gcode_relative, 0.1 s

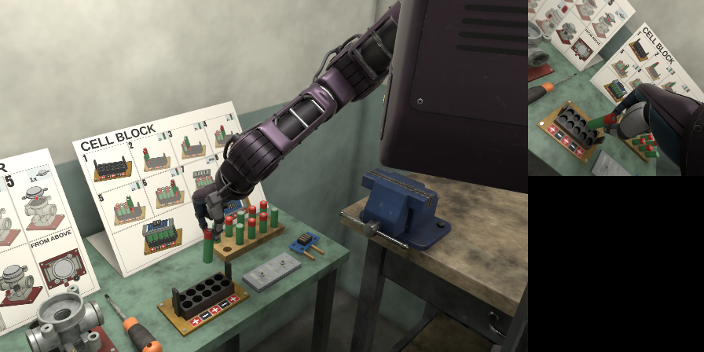R 416 -154 967, 0 0 -100, 94 -33 0, 6, tips 13 25 105, 13 50 106, 6 37 57, -8 35 51, -18 34 45. Camera 79 393 1415, 35 -81 -47, -92 -40 2

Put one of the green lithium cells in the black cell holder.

G91 G1 X4.8 Y14.9 Z-8.6 A0.1 B-0.1 C1.1 S0.0
